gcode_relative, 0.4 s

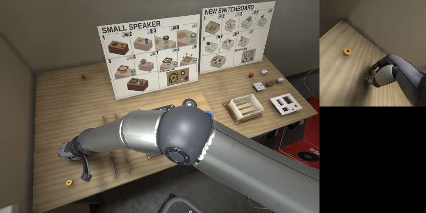R 625 14 18, 0 0 -100, 87 50 0, 7, tips 13 25 104, 13 52 105, 6 37 61, -8 33 55. Base. Camera 346 -8 630, 23 -47 -85, -82 -57 9

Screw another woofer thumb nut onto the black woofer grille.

G91 G1 X0.0 Y0.0 Z0.0 A0.0 B0.0 C0.0 S0.0
M100 (thumb) 0.5 6.8 -2.1
M100 (index) 3.4 -5.4 -2.6
M100 (middle) 0.0 0.1 -2.8
M100 (ring) 0.0 0.0 -2.6
